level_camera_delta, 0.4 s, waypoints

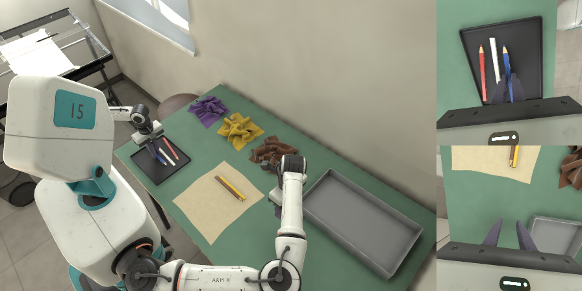R 157 893 455, 0 100 0, 73 0 68, 40. L -368 1000 821, 0 100 0, -73 0 -68, 13. Base. Camera 1025, -6 76 65, 100 7 0

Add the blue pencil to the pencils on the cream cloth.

R500500500 L510478495500500500498 B500500500
